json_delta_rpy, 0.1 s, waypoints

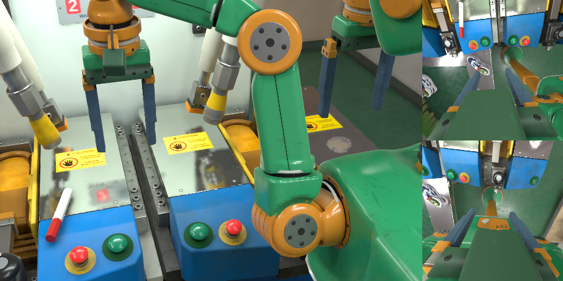R 228 15 1320, 0 0 -100, 0 -100 0, 80. L 246 357 1307, 1 -1 -100, -1 -100 1, 59. Camera -334 400 1670, 81 -23 -54, -28 -96 0

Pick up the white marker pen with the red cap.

{"right": {"position": {"x": 0.6, "y": 0.9, "z": -0.1}}, "left": {"position": {"x": 18.8, "y": 13.9, "z": -28.5}, "rotation": {"roll": -0.2, "pitch": -4.5, "yaw": -3.0}, "grip": 0.60}}
